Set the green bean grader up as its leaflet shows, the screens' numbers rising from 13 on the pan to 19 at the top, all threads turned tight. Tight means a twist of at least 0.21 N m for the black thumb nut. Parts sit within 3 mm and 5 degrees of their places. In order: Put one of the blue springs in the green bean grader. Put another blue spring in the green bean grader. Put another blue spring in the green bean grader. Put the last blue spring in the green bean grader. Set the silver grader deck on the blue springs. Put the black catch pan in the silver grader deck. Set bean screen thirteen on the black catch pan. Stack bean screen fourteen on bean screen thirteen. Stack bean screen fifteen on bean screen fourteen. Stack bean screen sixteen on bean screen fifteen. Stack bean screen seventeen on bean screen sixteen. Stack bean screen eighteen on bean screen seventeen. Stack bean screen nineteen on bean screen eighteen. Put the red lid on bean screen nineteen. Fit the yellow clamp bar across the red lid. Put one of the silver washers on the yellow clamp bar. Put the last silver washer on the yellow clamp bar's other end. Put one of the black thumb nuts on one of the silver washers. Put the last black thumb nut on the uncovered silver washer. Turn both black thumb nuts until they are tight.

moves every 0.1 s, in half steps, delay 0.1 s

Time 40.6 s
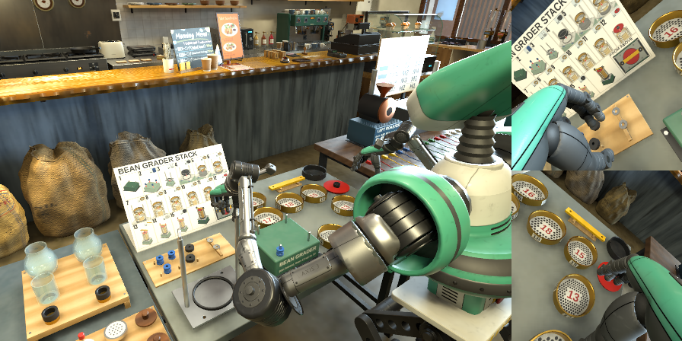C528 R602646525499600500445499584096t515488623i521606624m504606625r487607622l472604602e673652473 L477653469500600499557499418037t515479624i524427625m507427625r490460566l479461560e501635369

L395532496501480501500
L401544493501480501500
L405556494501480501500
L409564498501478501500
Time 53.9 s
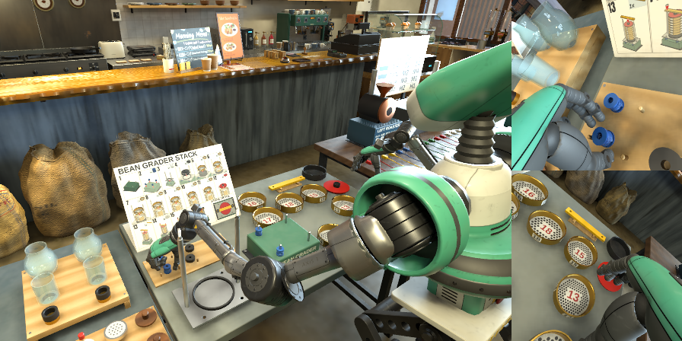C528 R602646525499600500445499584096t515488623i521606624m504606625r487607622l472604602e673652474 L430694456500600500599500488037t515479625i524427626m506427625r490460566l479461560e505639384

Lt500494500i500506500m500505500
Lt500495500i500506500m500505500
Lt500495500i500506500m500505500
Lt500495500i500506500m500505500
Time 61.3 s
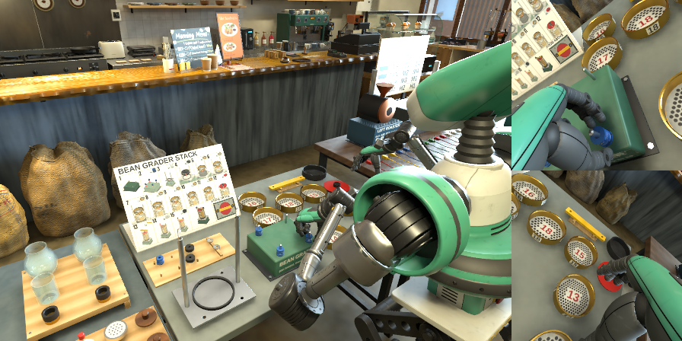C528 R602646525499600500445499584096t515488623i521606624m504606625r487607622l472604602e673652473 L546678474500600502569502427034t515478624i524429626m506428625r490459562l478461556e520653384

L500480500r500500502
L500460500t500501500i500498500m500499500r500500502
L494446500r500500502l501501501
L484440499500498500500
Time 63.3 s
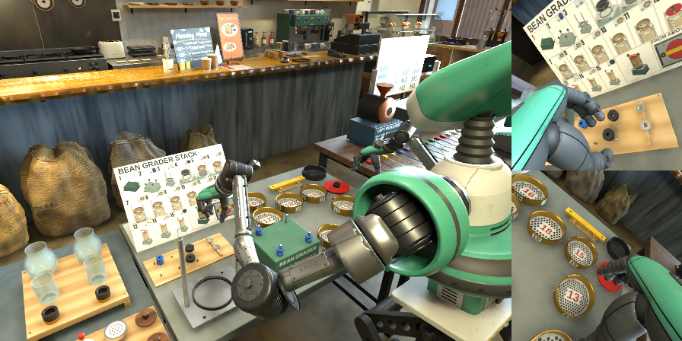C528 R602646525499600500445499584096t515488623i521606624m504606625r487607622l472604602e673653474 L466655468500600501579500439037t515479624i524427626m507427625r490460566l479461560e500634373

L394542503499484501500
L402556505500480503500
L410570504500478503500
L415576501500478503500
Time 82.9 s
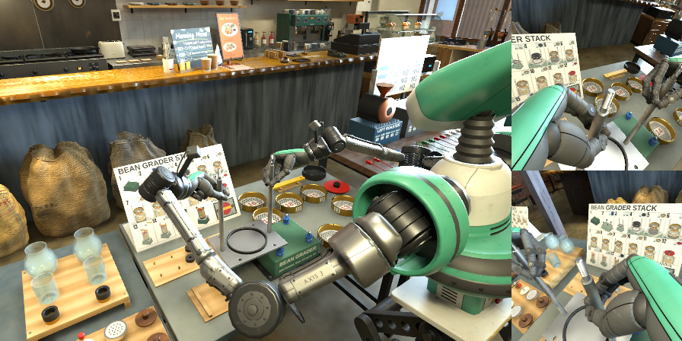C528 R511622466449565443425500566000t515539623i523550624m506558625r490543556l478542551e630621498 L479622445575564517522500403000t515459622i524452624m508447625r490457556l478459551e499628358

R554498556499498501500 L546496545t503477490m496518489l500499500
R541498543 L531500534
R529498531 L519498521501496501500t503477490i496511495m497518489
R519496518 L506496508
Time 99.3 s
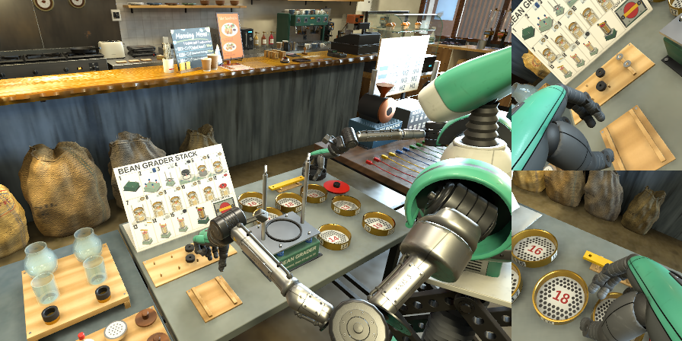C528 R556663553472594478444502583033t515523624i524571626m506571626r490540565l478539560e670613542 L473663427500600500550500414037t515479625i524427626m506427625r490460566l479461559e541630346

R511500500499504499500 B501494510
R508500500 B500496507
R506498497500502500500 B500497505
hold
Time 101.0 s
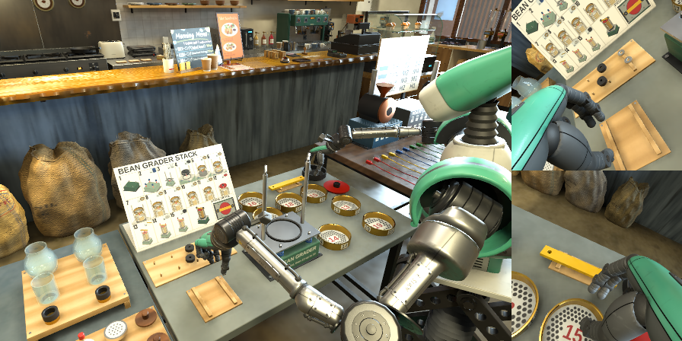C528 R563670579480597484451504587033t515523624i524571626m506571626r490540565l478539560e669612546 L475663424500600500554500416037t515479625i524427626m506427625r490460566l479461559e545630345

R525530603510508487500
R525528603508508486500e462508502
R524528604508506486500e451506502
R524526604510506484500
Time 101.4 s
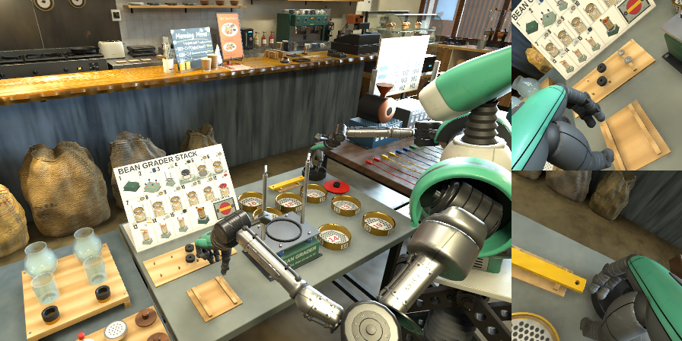C528 R568677601489599490456504590033t515523624i524571626m506571626r490540565l478539560e662614546 L475663424500600499554499416037t515479625i524427626m506427625r490460566l479461559e545630345

R522532597510506484500
R519536586510506484500
R512536559507504487500
R507528532
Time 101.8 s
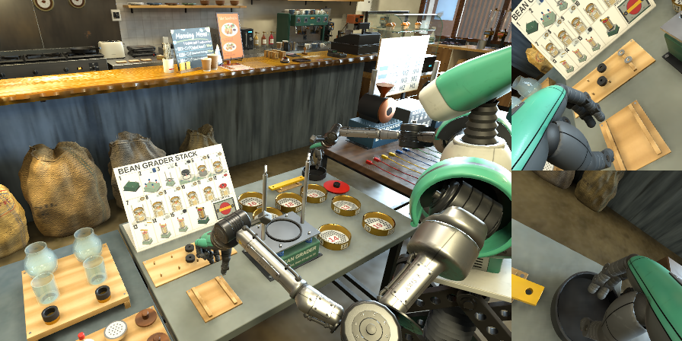C528 R573683620499600495460504591033t515523624i524571626m506571626r490540565l478539560e648617545 L475663424500600499554499416037t515479625i524427626m506427625r490460566l479461559e545630345

R503518514503502497500
R501508507
R500502503503500500500
hold
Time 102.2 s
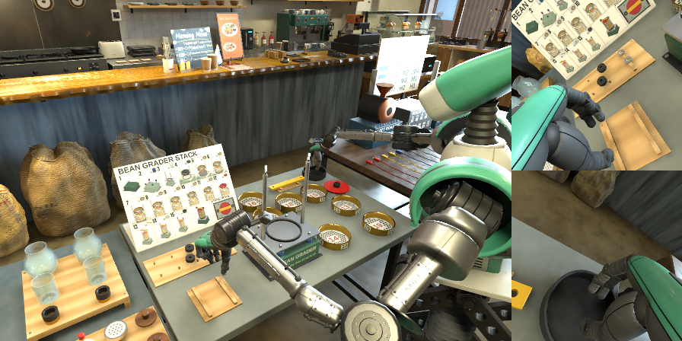C528 R574687623501600496461504592033t515523624i524571626m506571626r490540565l478539560e641618544 L475663424500600499554499416037t515479625i524427626m506427625r490460566l479461559e545630345

hold
hold
R500500500
Rt500493501i500509500m500504500r500500502
Rt498474500i500529497m500520499r499502516l501500505
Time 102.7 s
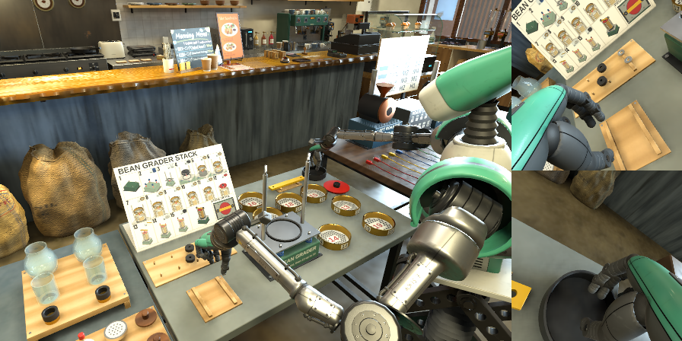C528 R574687624501600497460503592033t515523624i524571626m506571626r490540565l478539560e641618544 L475663424500600500554499416037t515479625i524427626m506427625r490460566l479461559e545630345

Rt499457493i498547488m499539494r497525542l499508530
Rt500455486i497543485m498545488r494566544l494541545
Rt499466483i497531484m498537485r498587520l489578524
Rt498482487l490575496
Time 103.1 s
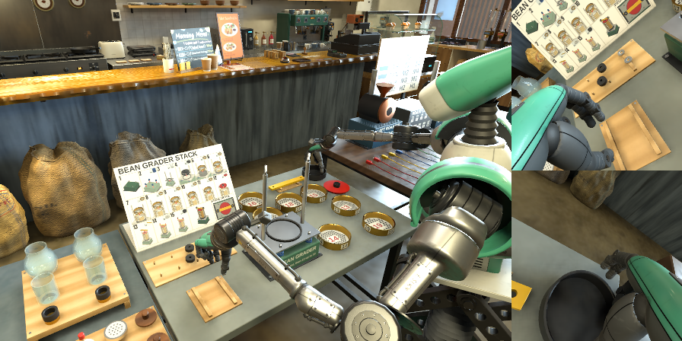C528 R574687624501600497460503592096t515476617i522620614m505614618r486582615l475560602e641618544 L475663424500600500554499416037t515479625i524427626m506427625r490460566l479461559e545630345

Rt501493493m499511492l496542482
Rt502497497m500505497r501509495l502512490
R500502500t502503503i500497503m500498503r501498502l504500500
R499516496t501504504i500495504m500496504r500495504
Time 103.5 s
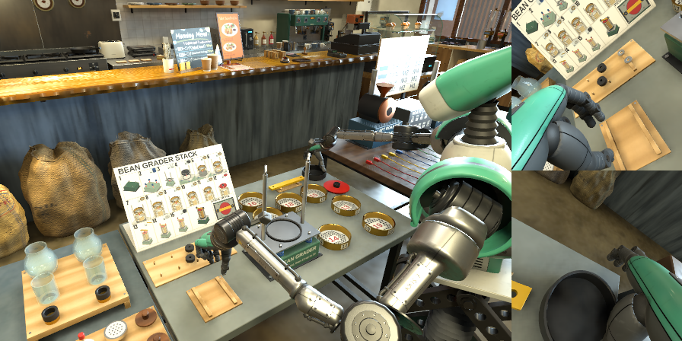C528 R574687624501600497460503592096t515464607i521629607m504630608r487630605l470621588e641618544 L475663424500600500554499416037t515479625i524427626m506427625r490460566l479461559e545630345

R499532493t500505504i500495504m500494504r500494505l501498502
R500540494501500499500t500504504i500495504m500495504r500495504
R499536496t500503503
R499522499t500503502
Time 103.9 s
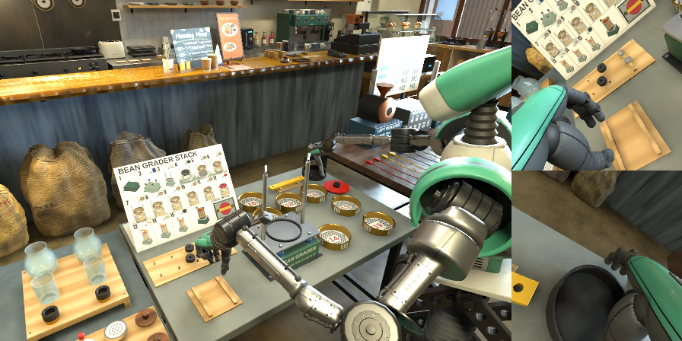C528 R573694623502600497460503592096t515470613i521623612m504623614r487623611l472618591e639620542 L475663424500600499554499416037t515479625i524427626m506427625r490460566l479461559e545630345

Rt500502501i500498501m500499500
Rt500500499i500499501
Rt500501501i500498501m500498501r500496503l500497503
Rt500508504i500495503m500496502r500495504l500495504
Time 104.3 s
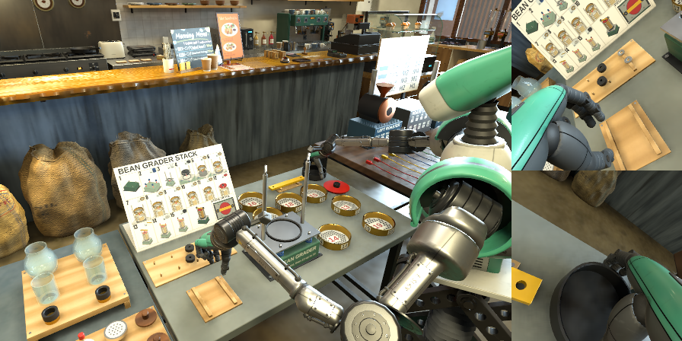C528 R573695623502600497460503592096t515472613i521621614m504622615r487622612l472618592e637621541 L475663424500600500554499416037t515479625i524427626m506427625r490460566l479461559e545630345

Rt500503502i501496503m500496503r500496503l500495504
Rt500505503i501492506m500492506r500495503l500495504
Rt500502502i500499501m500501500r500498501l500499501
Rt500504501i500498500m500500499r500497502l500499501
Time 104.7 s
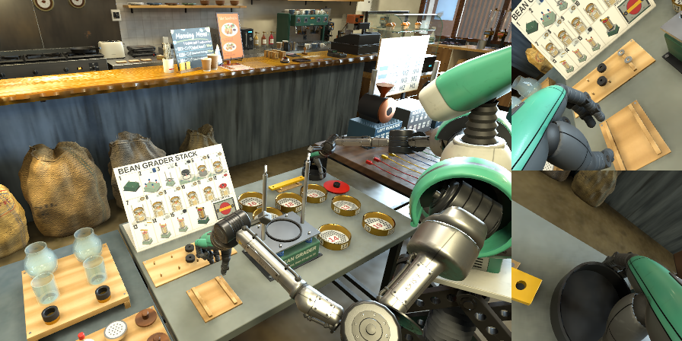C528 R573695623502600497460503592096t515477617i521616618m504615620r488616616l472611597e637621541 L475663424500600500554499416037t515479625i524427626m506427625r490460566l479461559e545630345

R501500499t500506502i499495502m500498500r500498502l500499501
Rt500508502r500496503l500497502
Ri500494503m500496502
Rt500507503i500493503m500497502r500497501l500497502
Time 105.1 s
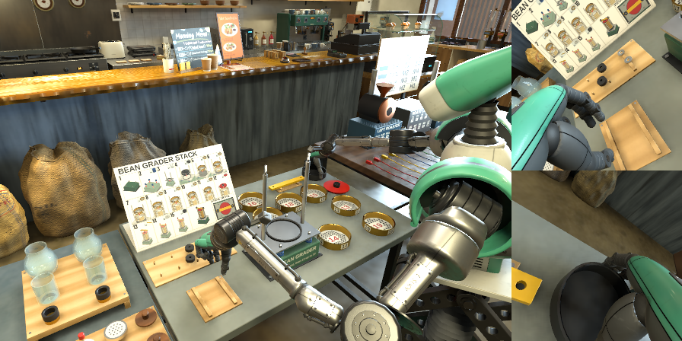C528 R573695623502600498460503592096t515482618i521615618m504614620r488612619l472609599e637621541 L475663424500600500554499416037t515479625i524427626m506427625r490460566l479461559e545630345

Rt500508504i500491504m500496502r500498501
R500498500t500510504
R500480497t500513504i499490504m500496502r500498501l500498501
R499460493t500515504i499489504m500495502r500498501l500498502
R491438477t500516504i499489504m500494502r500497501
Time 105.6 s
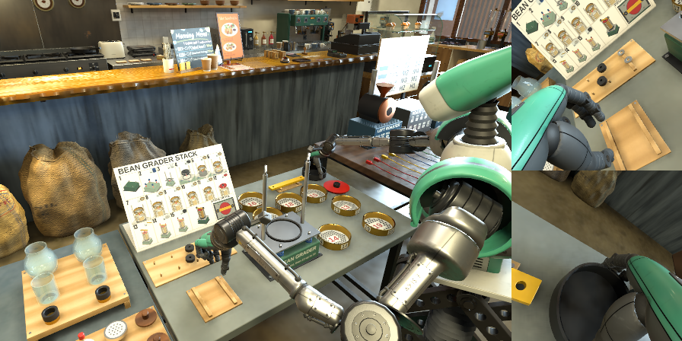C528 R573694622502600497460503592096t515482620i521613620m504613621r488610620l472607600e638621542 L475663424500600499554499416037t515479625i524427626m506427625r490460566l479461559e545630345

R481428456500498500500t500516504i499488505m500493502r500496501
R474426432499496501500e553472518
R467430417497496500500t499517504i499485505m500492502r500495501e543472514
R462436407499496499500t498518504i499484505
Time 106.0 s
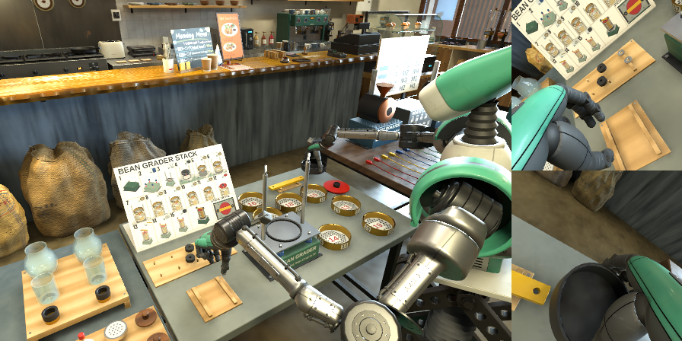C528 R570681614501600498459503591096t516483620i521615620m504613622r487609620l472605602e649617545 L475663424500600499554499416037t515479625i524427626m506427625r490460566l479461559e545630345

R459444404499496499500t497519504i499483505r501496501
R455448403t497521504m501492501
R454450402497496500500
R451452402
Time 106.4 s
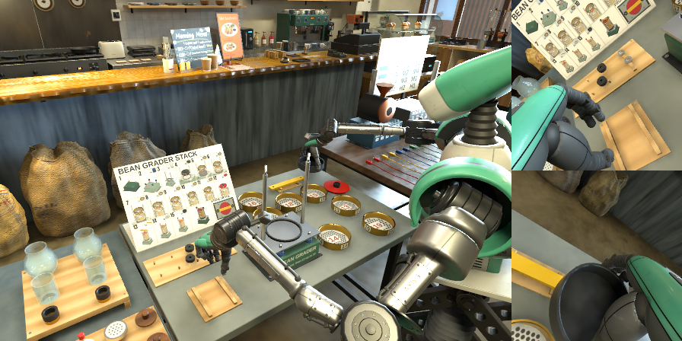C528 R562669595502600498458503591096t516483620i521613620m504613622r487609620l472605602e654613547 L475663424500600499554499416037t515479625i524427626m506427625r490460566l479461559e545630345

R449452403499496499500e472492500
R447454403499496499500t497521504i499483506m501490502r501494502e463492498
R445456402500496500500e455496495
R444458403500496500500
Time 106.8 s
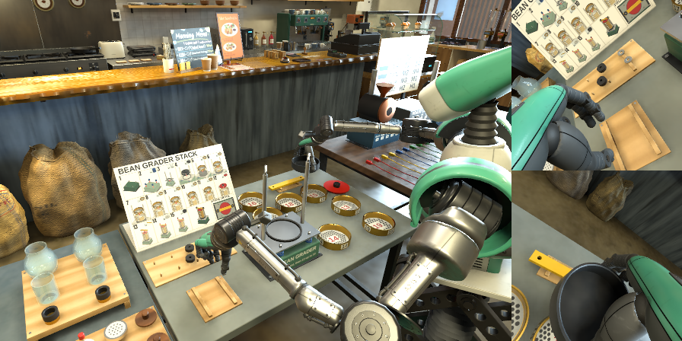C528 R552660575502600497455503589096t516484621i521614619m504613622r487610620l472605602e648612547 L475663424500600499554499416037t515479625i524427626m506427625r490460566l479461559e545630345

R445460404499496499500
R442460404497496500500t497520503m501491501r501493502
R442462404499496501500t497519503i499483505
R441462406500496500500e428490477
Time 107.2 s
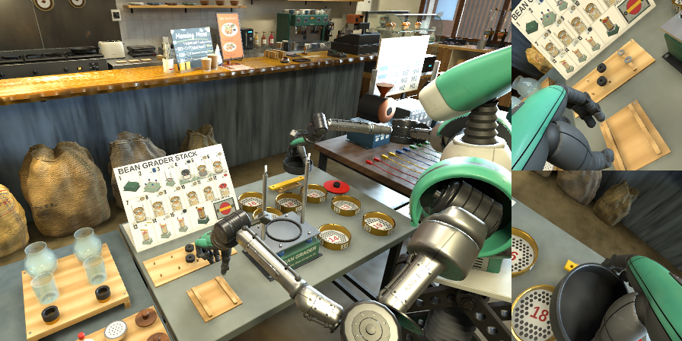C528 R541652555502600497453503588096t515484621i522614620m504613622r487610620l472605602e637613544 L475663424500600499554499416037t515479625i524427626m506427625r490460566l479461559e545630345

R442462407e426486473
R442464404500496500500e425488465
R445466402e426490461
R448468402500496500500e426486456
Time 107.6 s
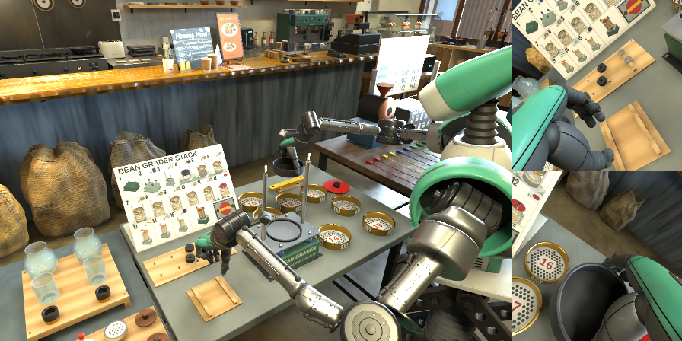C528 R529644535502600497451503587096t516484621i522614619m504614621r487610620l472605602e622611538 L475663424500600499554499416037t515479625i524427626m506427625r490460566l479461559e545630345

R449470400500496500500t496519503i499482505m500490502r501492502e430486451
R456472396500496500500e434486447
R465478393500496500500e441488445
R479484390499496501500e451482452
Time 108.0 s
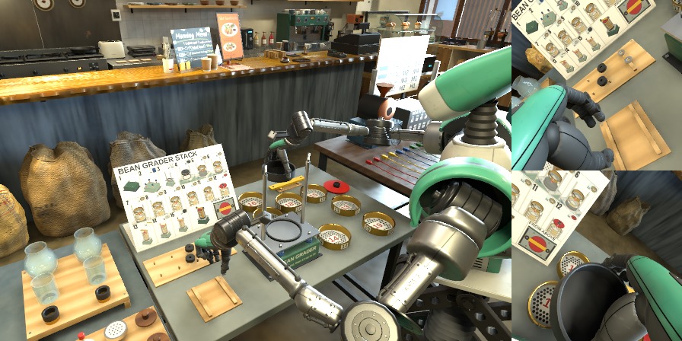C528 R518638514502600497449503586096t515484621i522613619m504613621r487609620l472605602e607608528 L475663424500600499554499416037t515479625i524427626m506427625r490460566l479461559e545630345

R493494390499494501500e461466465
R510516401e476476476
R522536415500496500500e486488483
R529560430t496518503m501490502r501491503e493504490
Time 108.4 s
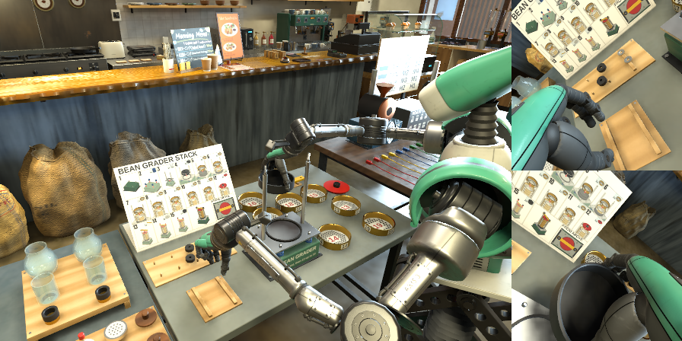C528 R516638492502600498446503584096t515484621i522613619m504613621r487609620l472605602e599603520 L475663424500600499554499416037t515479625i524427626m506427625r490460566l479461559e545630345

R531578446499498499500e499522493
R526588462e501540493
R520586474r501489503e503542491
R513568484e504532493
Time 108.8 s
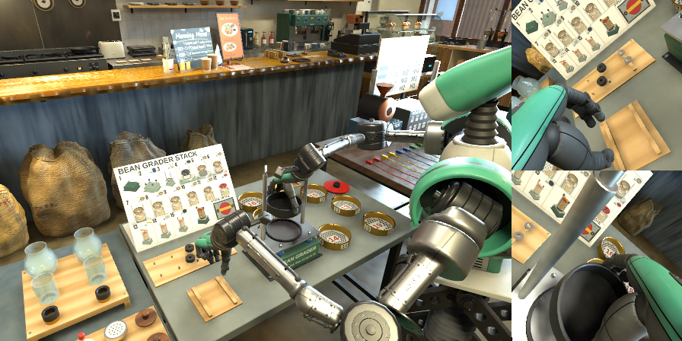C528 R522653480502600497445503584096t515484620i522613619m504613621r487609621l472605602e598607518 L475663424500600500554500416037t515479625i524427626m506427625r490460566l479461559e545630345

R506544491
R503524497
R501512499
hold
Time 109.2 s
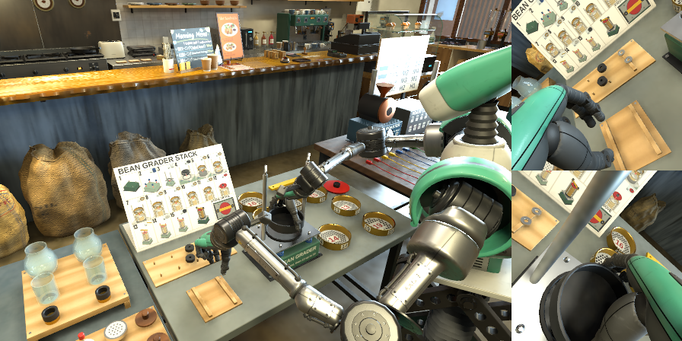C528 R523664478502600497445504583096t515483620i522613620m504613622r487609621l472605602e599612517 L475663424500600500554499416037t515479625i524427626m506427625r490460566l479461559e545630345

hold
hold
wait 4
R497504500504500499500t496517503i498483506m500491502r502488503
R493512501506500497500
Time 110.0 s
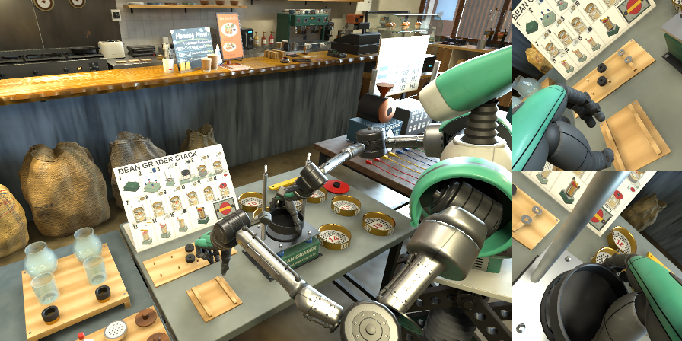C528 R523665478502600497445504583096t515483620i522613620m504613622r487609621l472605602e599613517 L475663424500600500554499416037t515479625i524427626m506427625r490460566l479461559e545630345

R493518499506500497500
R496518499
R500514500
R501510501
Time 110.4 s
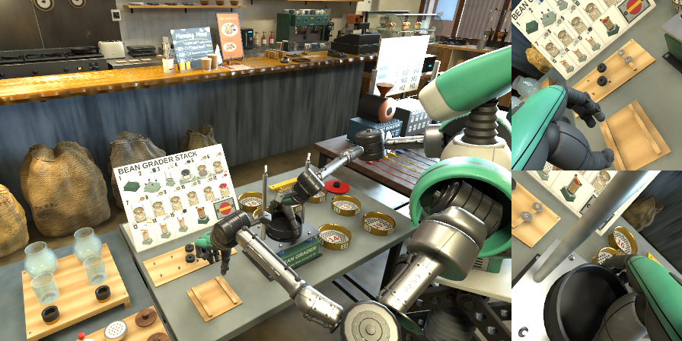C528 R522669478504600500445502584096t515483620i521613620m504613622r488608621l472605602e597614515 L475663424500600500554499416037t515479625i524427626m506427625r490460566l479461559e545630345

R500508500
hold
hold
hold
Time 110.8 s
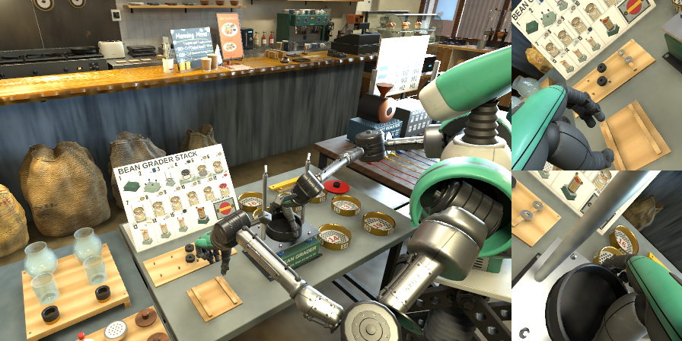C528 R522670478504600500445502584096t515483620i521613620m504613622r488608621l472605602e597615514 L475663424500600500554499416037t515479625i524427626m506427625r490460566l479461559e545630345

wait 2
R503500500t497513503i499487504m500494501r501492502
Rt499504501i500496502m500498500r500497501
Rt500499500i500501500m500501500r500501500
R500500500t500499499i500501499m500501499r500501499l500501499
Rt499498498i500500499m500502498r500502499l500503498
Rt499498498i500501499m500502498r500502498
Rt499496497i500505496m500505496r500507496l500507495
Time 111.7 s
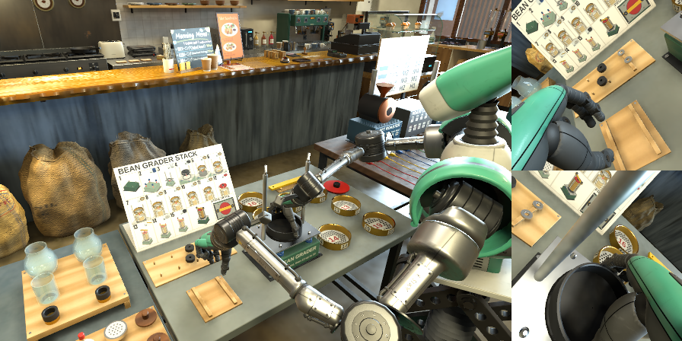C528 R522670478504600501445502584096t516481619i521616619m504615621r487610620l471606601e598615514 L475663424500600500554499416037t515479625i524427626m506427625r490460566l479461559e545630345

Rt500492495i500507495m500507495r501509494l500510492
Rt500494496i500504496r501508494l500509492
Rt500496498i500502499r500506495
R500496500
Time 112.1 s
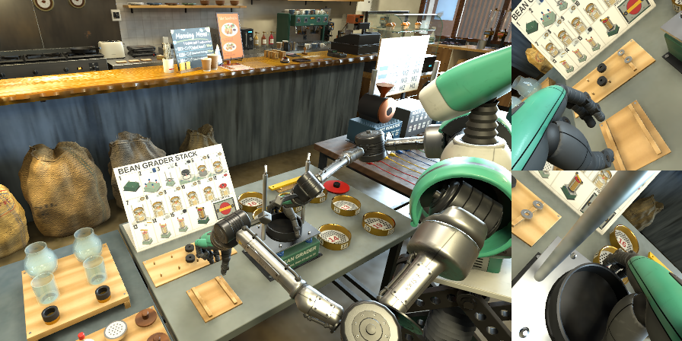C528 R522670478504600500445502584096t515474614i521622614m504621616r488619614l471616593e598615514 L475663424500600500554499416037t515479625i524427626m506427625r490460566l479461559e545630345

R500480500
R500460500
R499436504e494468509
R494418509500502500500i500499500e494460509
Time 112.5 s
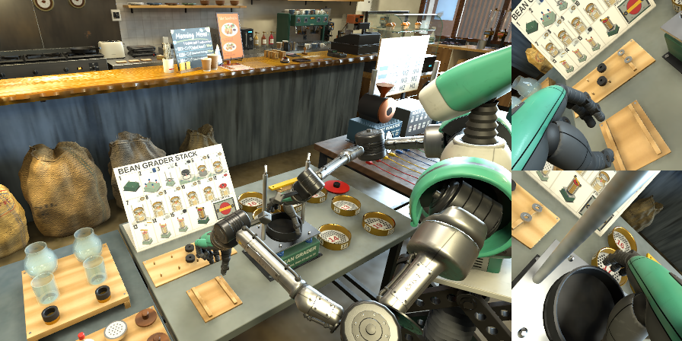C528 R522666478504600500445502584096t515472614i521622614m504622615r487622612l472616593e597613515 L475663424500600500554499416037t515479625i524427626m506427625r490460566l479461559e545630345

R488406521500504500500e494456509
R481402537500506500500e497454509
R477408558500510500500e502454513
R480418572497512500500e506456517
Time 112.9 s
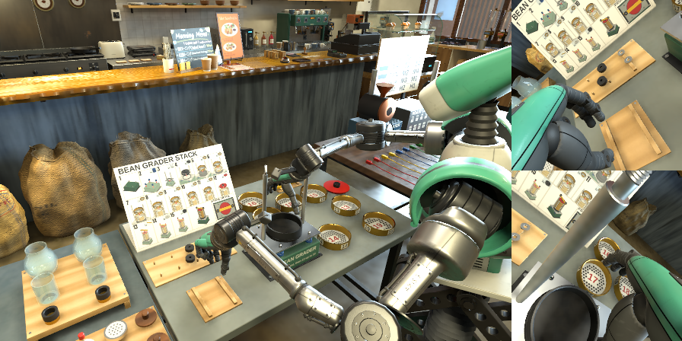C528 R520648482503600500447502585096t515472614i521621614m504622615r487622612l472616593e596604517 L475663424500600500554499416037t515479625i524427626m506427625r490460566l479461559e545630345

R491436586497514500500e517450531
R504452596500514500500e530456541
R524474599501512501500e544480552
R541494596499510501500e554500559
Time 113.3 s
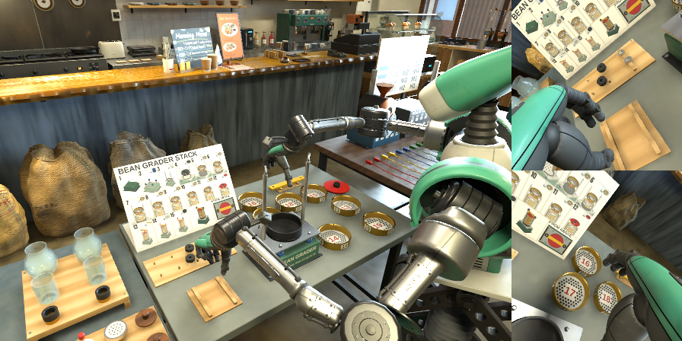C528 R517634499503600499456503590096t515472614i521621614m504622615r487622612l472616593e600595523 L475663424500600500554499416037t515479625i524427626m506427625r490460566l479461559e545630345

R558516590499508501500e569512564
R569530581500506500500e574518561
R579542571e586522558
R583550561500502500500e587524551
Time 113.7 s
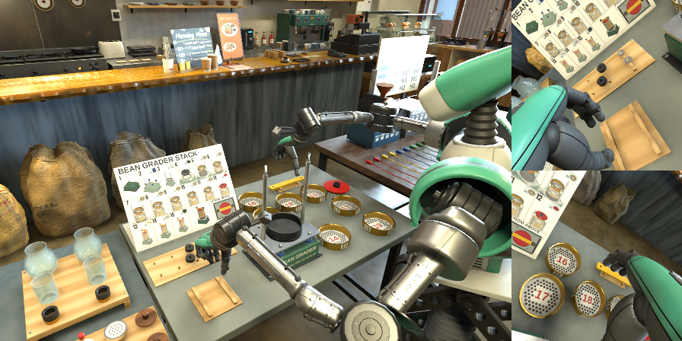C528 R528636518502600498461503592096t515472614i521621614m504622615r487622612l472616593e613596535 L475663424500600500554500416037t515479625i524427626m506427625r490460566l479461559e545630345

R584554551e591522544
R587560546500500500500e592522537
R587562540500498500500e594520530
R587564537
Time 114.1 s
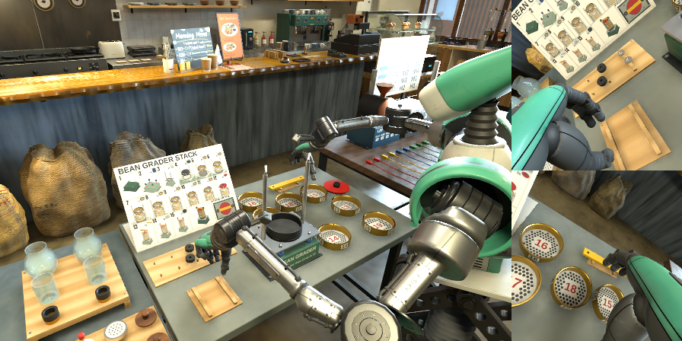C528 R546647530501600498461502592096t515472614i521621614m504622615r487622612l472616593e632601545 L475663424500600500554500416037t515479625i524427626m506427625r490460566l479461559e545630345

R585564536499496499500
R587564534
R588564533500496500500
R587566532500496500500
